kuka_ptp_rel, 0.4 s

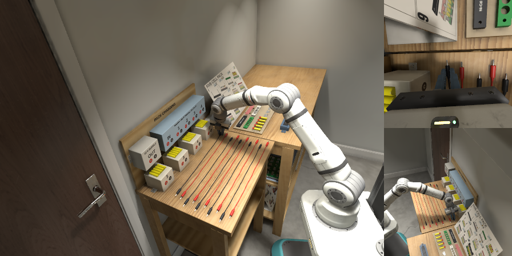R joints 40 38 81 -15 51 79, 542 -457 16, 3 -28 -96, -94 32 -12, 9. Torso joints 361. Base. Camera 454 681 821, 18 -81 -55, -98 -14 -12

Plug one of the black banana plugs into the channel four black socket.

PTP_REL {A1 -0.16, A2 -1.97, A3 0.46, A4 0.70, A5 0.91, A6 -3.64}
GRIP(0.0)
